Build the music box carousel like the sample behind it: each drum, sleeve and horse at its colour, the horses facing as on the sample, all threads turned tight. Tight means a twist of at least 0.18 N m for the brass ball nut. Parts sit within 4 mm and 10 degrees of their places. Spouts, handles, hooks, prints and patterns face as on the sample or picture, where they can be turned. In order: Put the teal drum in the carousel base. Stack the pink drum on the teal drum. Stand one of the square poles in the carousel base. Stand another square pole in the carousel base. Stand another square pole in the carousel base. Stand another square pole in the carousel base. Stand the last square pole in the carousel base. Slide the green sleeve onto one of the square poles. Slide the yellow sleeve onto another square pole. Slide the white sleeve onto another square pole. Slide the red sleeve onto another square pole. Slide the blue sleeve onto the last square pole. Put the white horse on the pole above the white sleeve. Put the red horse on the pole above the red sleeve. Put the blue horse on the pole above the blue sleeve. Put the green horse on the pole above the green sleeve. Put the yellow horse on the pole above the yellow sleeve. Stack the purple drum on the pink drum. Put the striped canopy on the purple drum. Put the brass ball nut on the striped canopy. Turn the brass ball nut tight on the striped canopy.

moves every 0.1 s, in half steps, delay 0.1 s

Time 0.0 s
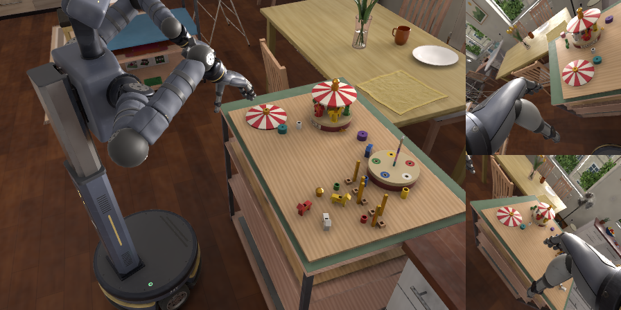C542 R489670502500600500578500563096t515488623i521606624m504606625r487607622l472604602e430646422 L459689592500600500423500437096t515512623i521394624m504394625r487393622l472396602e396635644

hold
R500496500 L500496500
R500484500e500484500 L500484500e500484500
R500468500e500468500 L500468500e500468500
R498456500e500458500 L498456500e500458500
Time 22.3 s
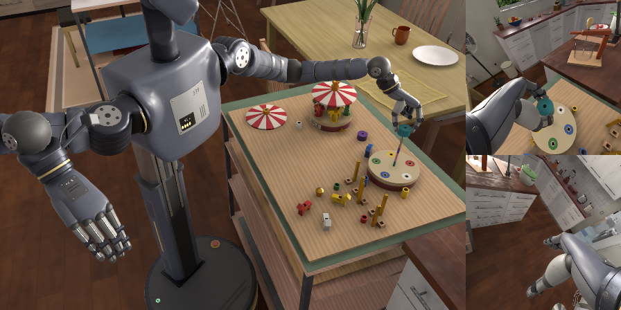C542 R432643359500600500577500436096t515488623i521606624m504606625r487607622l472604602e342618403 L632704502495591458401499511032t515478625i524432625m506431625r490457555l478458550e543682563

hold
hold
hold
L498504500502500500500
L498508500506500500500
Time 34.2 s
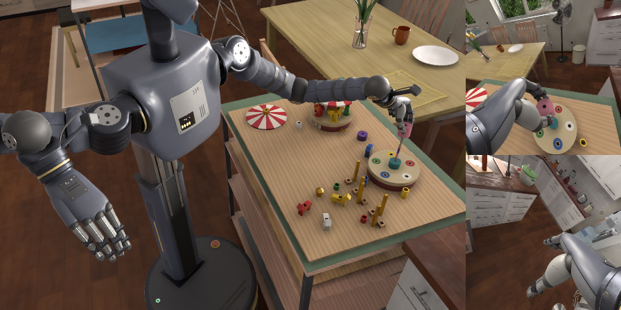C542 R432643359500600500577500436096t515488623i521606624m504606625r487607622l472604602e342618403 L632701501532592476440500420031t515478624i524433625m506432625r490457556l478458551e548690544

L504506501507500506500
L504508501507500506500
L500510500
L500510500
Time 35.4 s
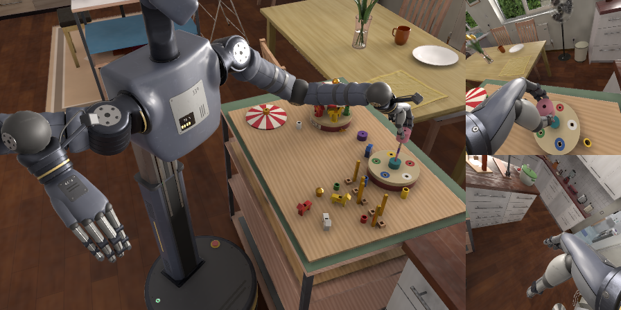C542 R432643359500600500577500436096t515488623i521606624m504606625r487607622l472604602e342618403 L632708501529594480440501420031t515478624i524433625m506432625r490457556l478458551e547691543

L498572500
L500572500e483518502
L500562500e487512503
L500548500
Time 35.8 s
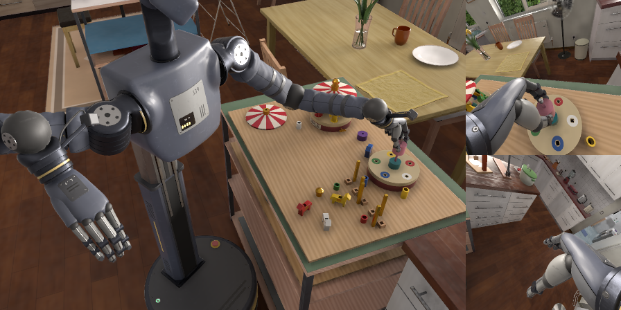C542 R432643359500600500577500436096t515488623i521606624m504606625r487607622l472604602e342618403 L632723501529594479440501420031t515478624i524433625m506432625r490457556l478458551e543696543

L500532500
L498522501
L500510500
L500502500
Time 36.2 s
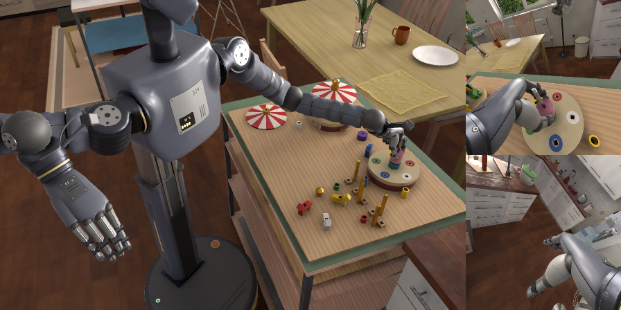C542 R432643359500600500577500436096t515488623i521606624m504606625r487607622l472604602e342618403 L632731501529594479440501420031t515478624i524433625m506432625r490457556l478458551e541698543

hold
hold
Lt501487497i499506498m500507498
L500498500t500496499i500502499m500502499
L500496500t500501500i500499500m500499500
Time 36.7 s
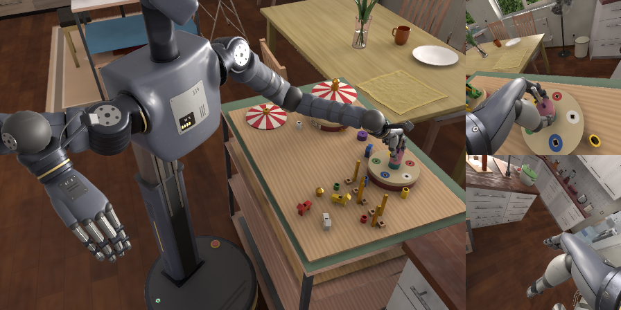C542 R432643359500600500577500436096t515488623i521606624m504606625r487607622l472604602e342618403 L632731501529593479440501420031t515478624i524433625m506432625r490457556l478458551e541698543

L500494500t500502500i500498500m500498500
L500482500t500503500i500497500m500497500
L500464500t500504500i500496500m500496500
L499436498t500503500i500493500m500494500r500500503l500502503
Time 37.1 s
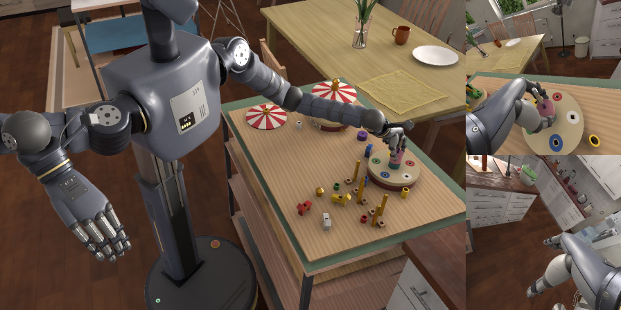C542 R432643359500600500577500436096t515488623i521606624m504606625r487607622l472604602e342618403 L632728501529593479440501420037t515482624i524430625m506429625r490457556l478458551e542697543

L497414495t500501500r500501503l500501503
L493406486t500499500r500502507l501502505e528474495
L486410472i499499500r500501504l501501503e531476485
L480434458
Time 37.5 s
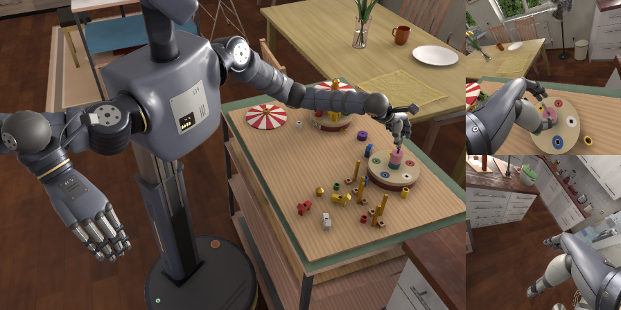C542 R432643359500600500577500436096t515488623i521606624m504606625r487607622l472604602e342618403 L631712500529593479440501420044t515483624i524424625m506424625r490459560l478460554e546693542

L475460451r500500502l500500502
L481488460
L489506477r500500502l500500502
L496508491r500500502l500500502
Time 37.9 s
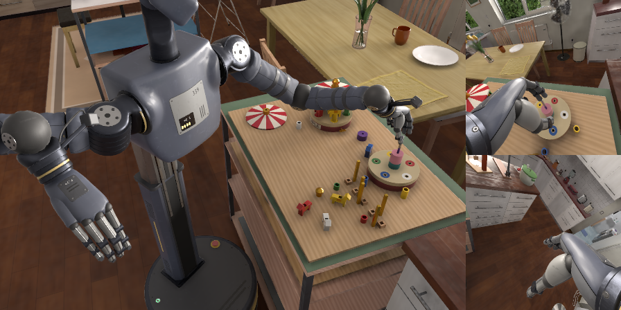C542 R432643359500600500577500436096t515488623i521606624m504606625r487607622l472604602e342618403 L627703491529593480440501420044t515483624i523424625m506423625r490459563l478460557e549692536

hold
Ll501500501
Lr500501501
hold
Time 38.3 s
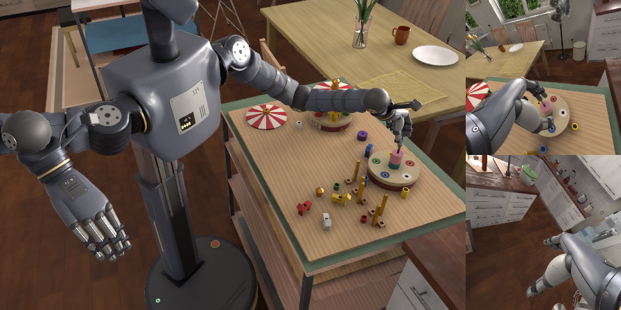C542 R432643359500600500577500436096t515488623i521606624m504606625r487607622l472604602e342618403 L626704489529593480440501420044t515483624i523424625m506423625r490459565l479460559e549693535

Lt500503501i500495502m500505498
Lt499512502i497486502m499520487
Lt500522500i495479500m499527471
Lt500524498i493480498m500525459
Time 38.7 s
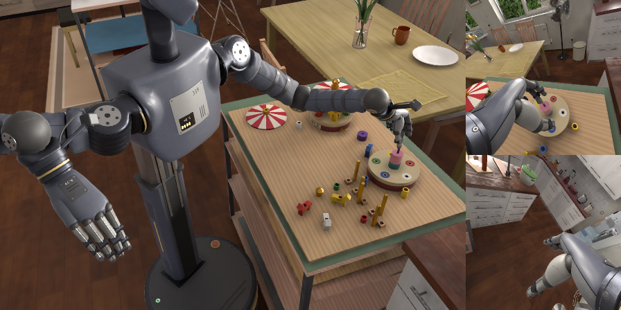C542 R432643359500600500577500436096t515488623i521606624m504606625r487607622l472604602e342618403 L626704489529593479440501420050t514491626i522413627m505439616r490460566l479460559e549693535

Lt501517497i495485497m501512466
Li498493498m500504482
Lt500503499i499498499m501500493
hold
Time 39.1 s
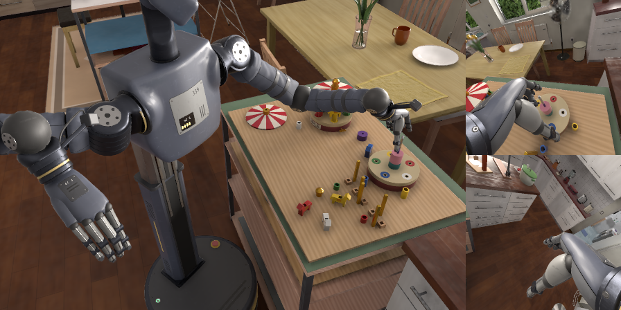C542 R432643359500600500577500436096t515488623i521606624m504606625r487607622l472604602e342618403 L626704489529593480440501420071t515512623i516395624m506457576r490460566l479460559e549693535

hold
hold
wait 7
L496498501501512502500t500487501i499508500
L489496503503524503500t500483501i499512500
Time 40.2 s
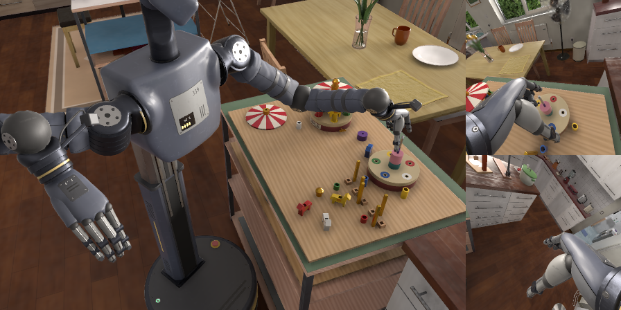C542 R432643359500600500577500436096t515488623i521606624m504606625r487607622l472604602e342618403 L626704489529593479440501420070t515512623i516398625m506456575r490460566l479460559e549693535

L478502507505530505500t500485501i500512500
L467512508505532505500t500487500i500511500
L457522508505532505500t500486500i500513500
L449530508505532505500t500488500i500512500e468500562
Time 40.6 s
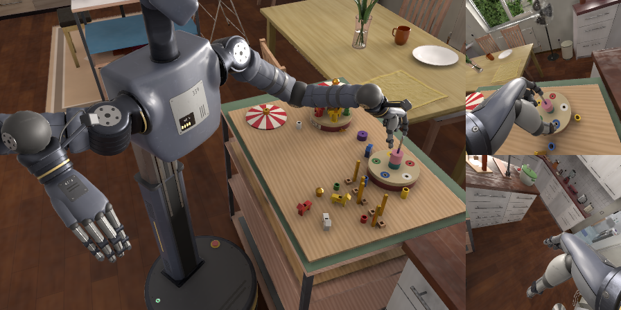C542 R432643359500600500577500436096t515488623i521606624m504606625r487607622l472604602e342618403 L620705491520595477423501437040t515491624i515415625m506456575r490460566l479460559e545693546

L442538510507534506500t500494500
L440544510507534504500t500497500i500504500m500500499r500500499
L442548510505534503500t500501500i500503500r500499500
L446548509507534504500t500497500i500503500
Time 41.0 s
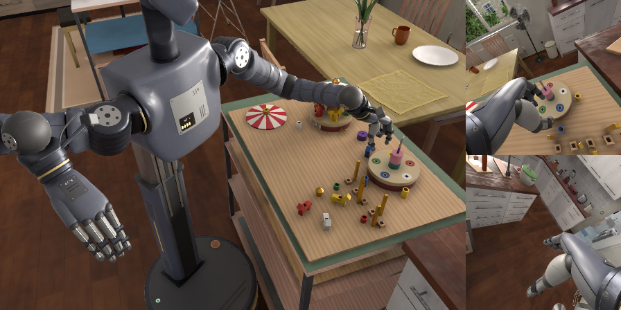C542 R432643359500600500577500436096t515488623i521606624m504606625r487607622l472604602e342618403 L609713492512597478410501455027t515482624i515425625m506456574r490460566l479460559e538693556

L455546507507534504500t500498500i500503500
L466542506507532504500t501490498i501510498m500500498r500500498l500500499
L477534502505528503500t500498500i500502500m500500501r500501500l500501500
L489522501504522501500t500494499i500506499m500500499r500500499l500500499
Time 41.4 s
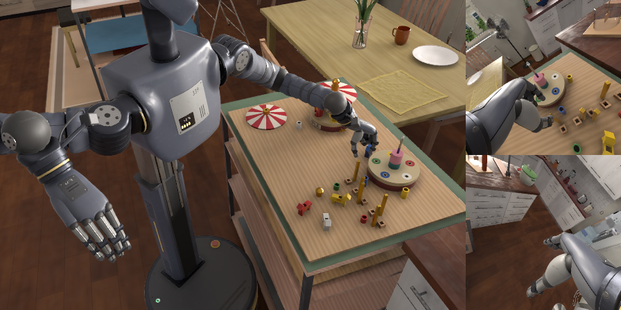C542 R432643359500600500577500436096t515488623i521606624m504606625r487607622l472604602e342618403 L598724494503598482402500482017t516476624i516432624m506456573r490460565l479460559e530690568

L498512501502512500500t499503501i499496501m500500501r500500501l500500501
Lm500500501
hold
L500500500500500500500t500501500
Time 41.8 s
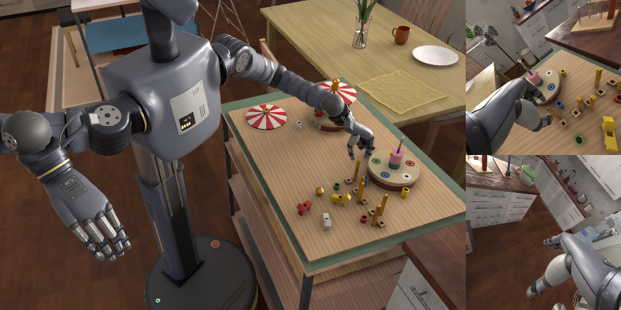C542 R432643359500600500577500436096t515488623i521606624m504606625r487607622l472604602e342618403 L597726494502598482400500490021t515478624i515429626m506457574r490460566l479461560e530689570

L500500500500498500500t500495500i500505500
L498508500502488500500t500494500i500506500
L498520500502480500500i500506500
L500532500500484498500t500495500i500506500
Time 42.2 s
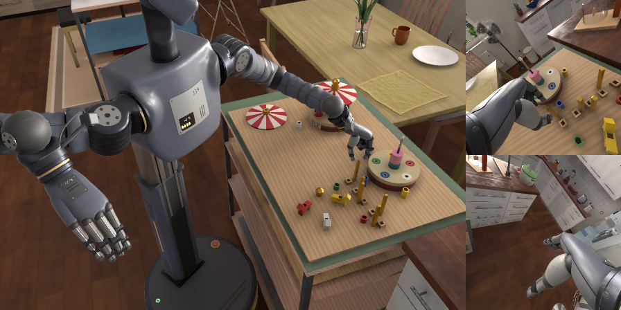C542 R432643359500600500577500436096t515488623i521606624m504606625r487607622l472604602e342618403 L597727494502599483401500484014t515474624i515433626m506457574r490460566l479461560e529690569

L500538500t500496500i500506500
L498538500t500496500i501506500e492508498
L498536500t500496500i501506500
L500526502t500495500i501506500
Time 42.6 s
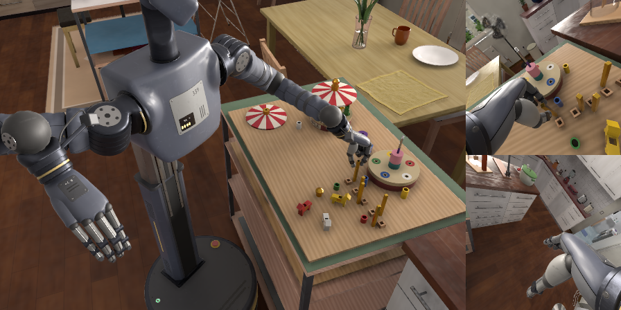C542 R432643359500600500577500436096t515488623i521606624m504606625r487607622l472604602e342618403 L597735494504599483402501480005t515469624i516440626m506457574r490460566l479461560e527694566

L500518500t500495500i501506500
Lt500495500i501506499
L500504500t500497499l500500499
Lt501494498i501507497m500500497r500500497l500500497
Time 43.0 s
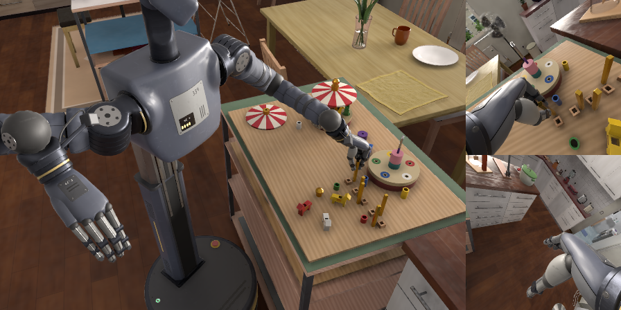C542 R432643359500600500577500436096t515488623i521606624m504606625r487607622l472604602e342618403 L597739494504599483402501480000t515466625i517445626m506457574r490460566l478461560e526695566

hold
Lm500500497r500500497l501500497
Li501505498m500500497r500500497
L500498500m500500497r500500497l501499498
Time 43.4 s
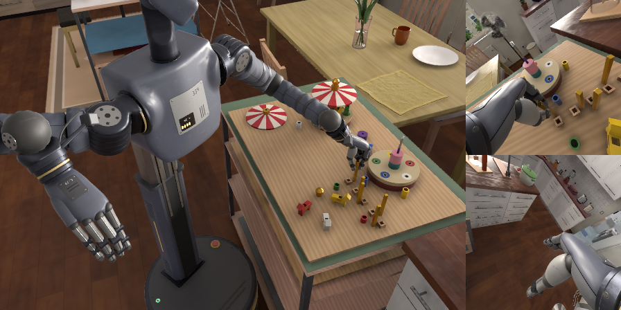C542 R432643359500600500577500436096t515488623i521606624m504606625r487607622l472604602e342618403 L597739494504599483402501480000t515466625i517445626m506456571r490460563l479461556e526695566

L500490500
L502476499m500500497r500499498l500499498
L512450493
L524430485
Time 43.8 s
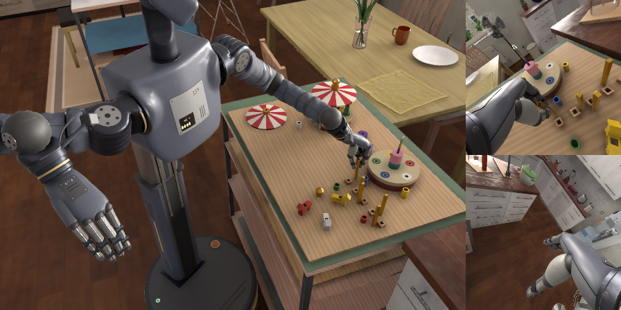C542 R432643359500600500577500436096t515488623i521606624m504606625r487607622l472604602e342618403 L597735494504599483402500480000t515465624i517445626m507456567r490459560l479459554e527694566

L546426474500502502500
L568432466
L584438467500502500500
L590442477500502500500e562474449
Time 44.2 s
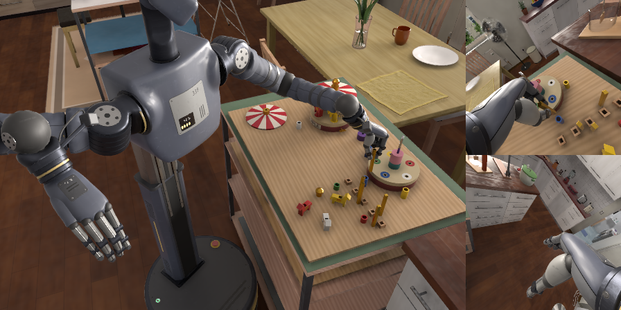C542 R432643359500600500577500436096t515488623i521606624m504606625r487607622l472604602e342618403 L609720488503599483402500481000t515465624i517445626m507456566r490459559l479459553e537692559

L594448495500502500500
L596454513
L595468534499502498500
L590488551
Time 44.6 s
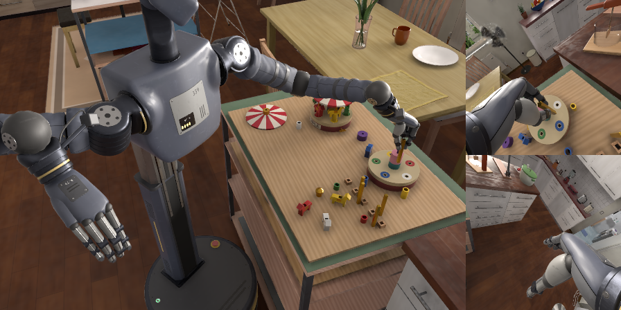C542 R432643359500600500577500436096t515488623i521606624m504606625r487607622l472604602e342618403 L629709488502599483402499482000t515465624i517445626m507456566r490459559l479459553e549686549

L577520563500502500500
L563548563
L541568549500502498500
L521576530
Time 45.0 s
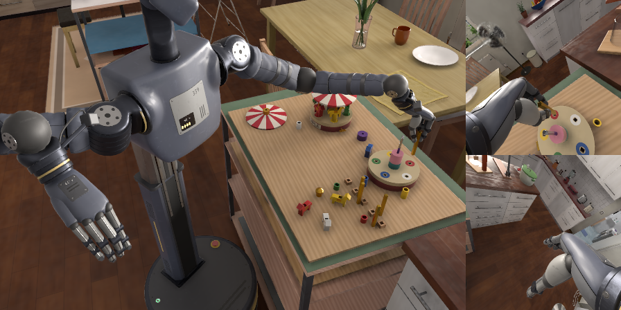C542 R432643359500600500577500436096t515488623i521606624m504606625r487607622l472604602e342618403 L645715501502599483401499484000t515465624i517445626m507456566r490459559l479459553e553682548

L507562514
L501540504
L500520502
hold
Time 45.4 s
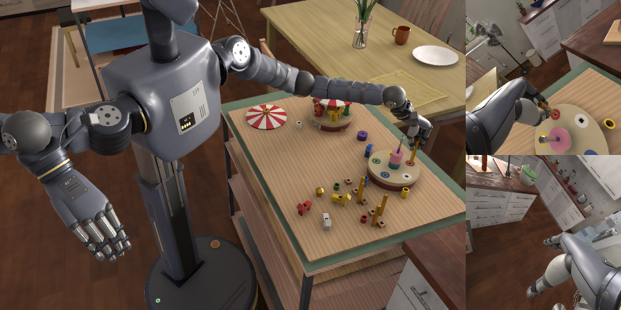C542 R432643359500600500577500436096t515488623i521606624m504606625r487607622l472604602e342618403 L647726503502599483401500484000t515465624i517445626m507456566r490459559l479459553e551685547

hold
hold
L502502500501492504500
L504506501500486508500
L504508501500488506500
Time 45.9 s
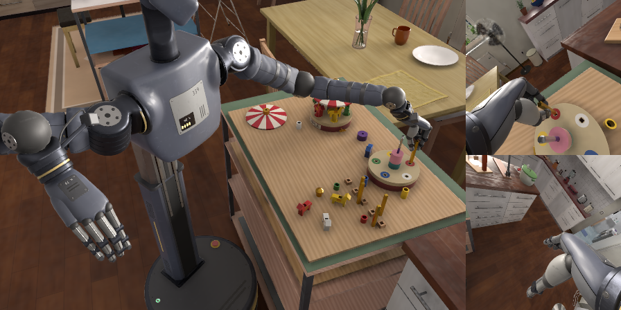C542 R432643359500600500577500436096t515488623i521606624m504606625r487607622l472604602e342618403 L647727504502599484402499482000t515465624i517445626m507456566r490459559l479459553e551685546

L502508500
L500512502
L498514501
L498516500
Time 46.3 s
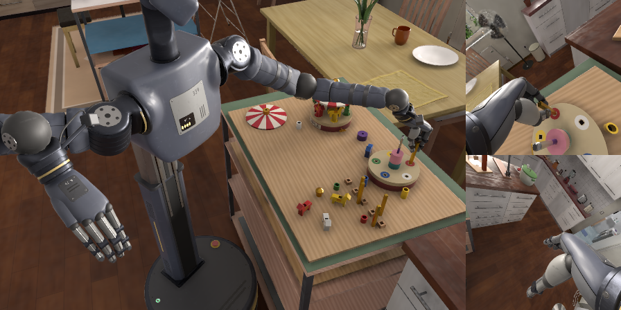C542 R432643359500600500577500436096t515488623i521606624m504606625r487607622l472604602e342618403 L648729504500599484403496477000t515465624i517445626m507456566r490459559l479459553e552685544

L500514500t502494498r499499499
L500508500
L500502500
hold
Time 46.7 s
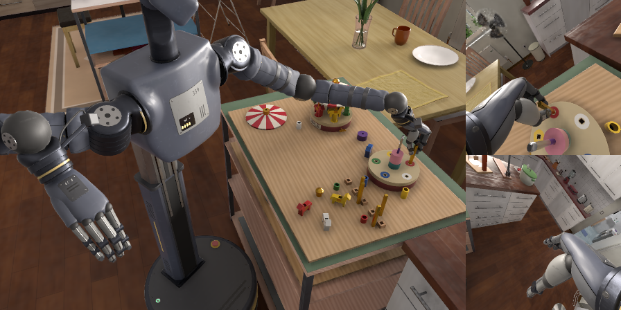C542 R432643359500600500577500436096t515488623i521606624m504606625r487607622l472604602e342618403 L648732504500599484403496477000t516465624i517445626m507456566r490458559l479459553e552686543

hold
Lt500497499i500503499
L500498500t499500500i500501500
Lt500501500i500498500
L500494500t501503500i500497500
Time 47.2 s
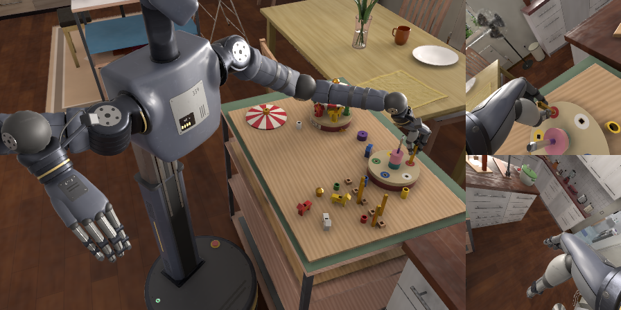C542 R432643359500600500577500436096t515488623i521606624m504606625r487607622l472604602e342618403 L648731504500599484403496477001t515466624i517444626m507456566r490458559l479459553e552686543

L500478500t501504500i500496500
L500456500500502500500t500505500i499493500m500500502r500500502l500500501
L498428500500508500500t499502500m500500505r500500503
L493406496500516500500m500500505r500500504l500501502e514464526
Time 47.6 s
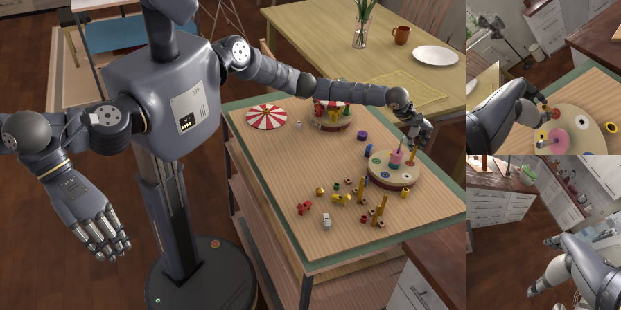C542 R432643359500600500577500436096t515488623i521606624m504606625r487607622l472604602e342618403 L648722504500599484402496479009t516471624i516437626m507456569r490459560l478459554e553684545

L482404489500526500500i499499500m500500505
L469416482498534500500m500500502r500500502l501502503
L453442474498538500500m500500502r500500502l501501503
L442464467500540500500
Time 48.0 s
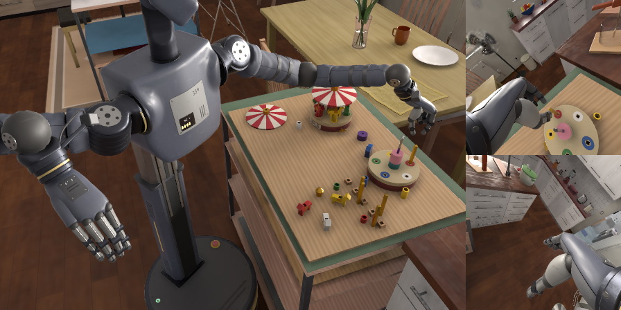C542 R432643359500600500577500436096t515488623i521606624m504606625r487607622l472604602e342618403 L641704500497599484400497503009t515471624i515436626m507457573r490459564l479461557e553678552

L434486461500538500500r500500502l500500502
L426504457498538500500r500501501
L420520455498538500500r500501501
L419532453498538500500
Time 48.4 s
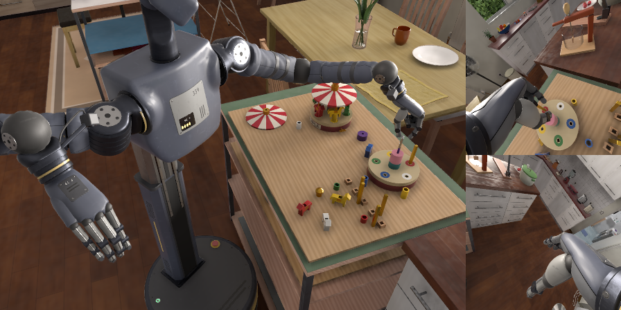C542 R432643359500600500577500436096t515488623i521606624m504606625r487607622l472604602e342618403 L625704491493599485405498531009t515471624i515436626m507457574r490459566l478461559e549679559

L417542453498538500500
L419548453498538500500
L426554457498538501500
L434554461498538501500
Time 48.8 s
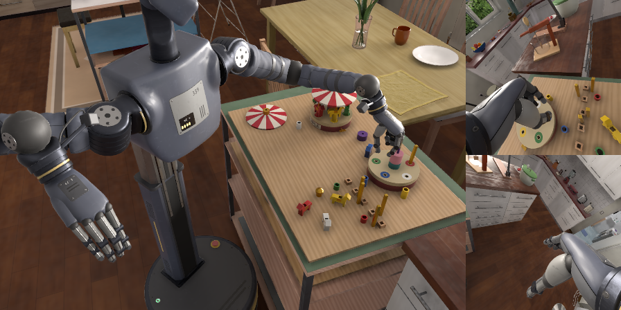C542 R432643359500600500577500436096t515488623i521606624m504606625r487607622l472604602e342618403 L607715481490599487418499557009t515471624i515436626m507457574r490460566l478461559e543683562

L445550466498538500500
L455546472500536500500
L471538485500532500500
L485526492498528500500
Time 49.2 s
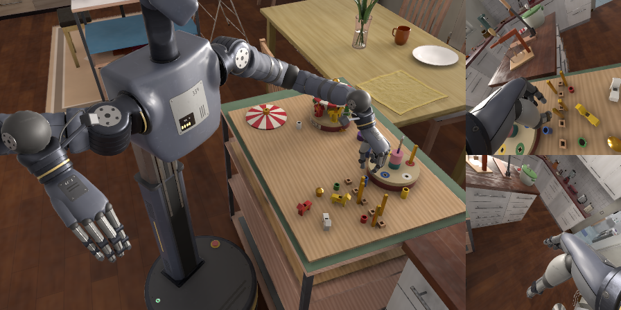C542 R432643359500600500577500436096t515488623i521606624m504606625r487607622l472604602e342618403 L597724475487599490434499575009t515471624i515436626m507457574r490460566l478461559e541686562

L495512497498516500500
hold
L500500500
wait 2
L500510500500504502500
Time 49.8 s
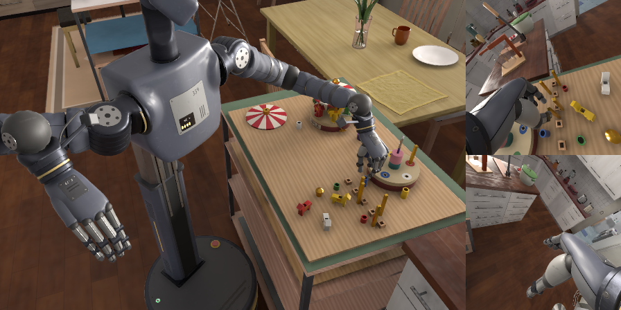C542 R432643359500600500577500436096t515488623i521606624m504606625r487607622l472604602e342618403 L596726474486599490442500582009t515471624i515436626m507457574r490460566l478461559e541686562

L500522500500508502500
L500532500
L502538500
L500538500
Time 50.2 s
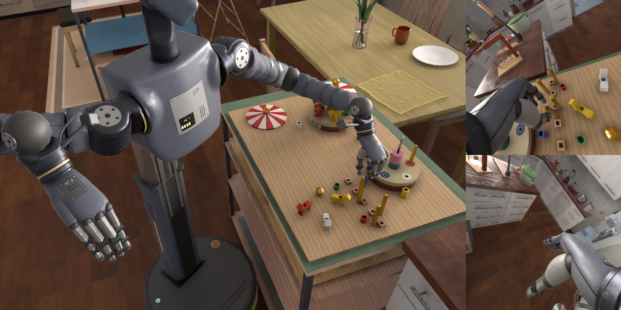C542 R432643359500600500577500436096t515488623i521606624m504606625r487607622l472604602e342618403 L596730474485598490445500584009t515471624i515436626m507457574r490460566l478461559e540688560

L500536500
L500526500
L500516500
hold
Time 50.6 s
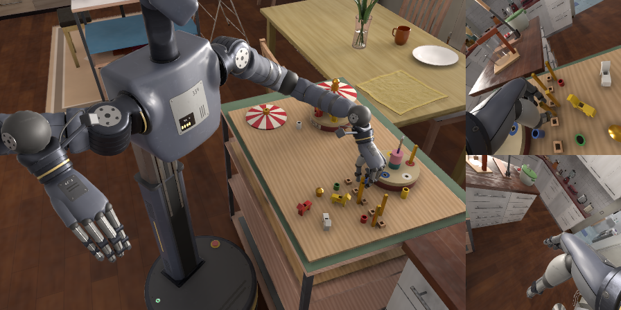C542 R432643359500600500577500436096t515488623i521606624m504606625r487607622l472604602e342618403 L596738474485598490445500584009t515471624i515436626m507457574r490460566l478461559e539690559

hold
hold
L500500500t500495500i501506500
hold
L500502500t500495500i501506500
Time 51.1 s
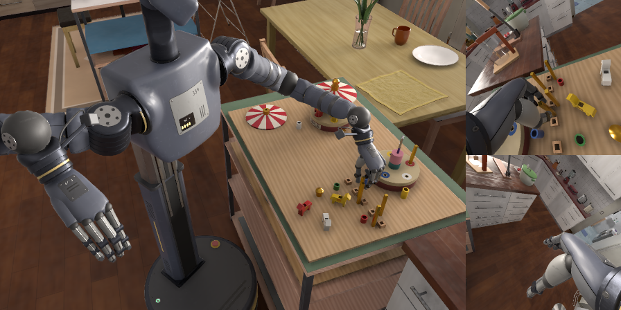C542 R432643359500600500577500436096t515488623i521606624m504606625r487607622l472604602e342618403 L596739474485598490445500584008t515469624i515437626m507457574r490460566l478461559e539691559

Lt500496500i501506500
L500502500t500496500i501506500
Lt500499500i500503499
Lt500494498i500507497m500500498r500500498l501499499
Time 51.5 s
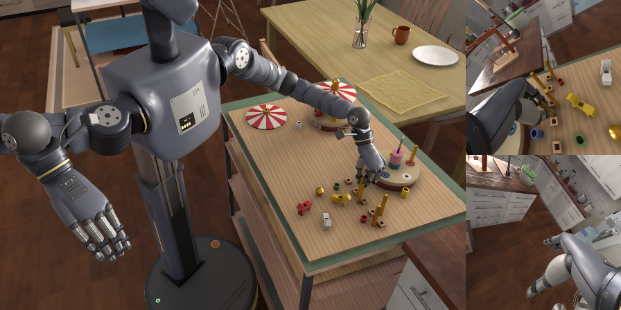C542 R432643359500600500577500436096t515488623i521606624m504606625r487607622l472604602e342618403 L596739474485598490445500584000t515465625i517443627m507457574r490460566l478461559e539691559

Lm500500497r500500497l501500497
L500498500t500492498i501507498m500500497r500500497l501500497
L500490502t501493498m500500497r500500497
L500476502m500500497r500500497l500499498
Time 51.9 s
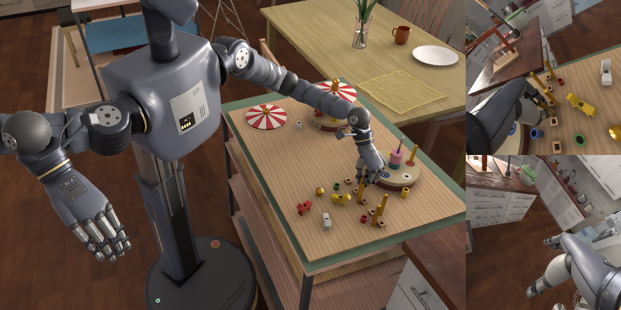C542 R432643359500600500577500436096t515488623i521606624m504606625r487607622l472604602e342618403 L596739474485598490445500584000t515465624i516444626m507456571r490460563l479461557e539691559

L500456500500496500500
L505440505502490500500m500500497r500499498l500499498
L518432519502480500500
L532428537500470500500
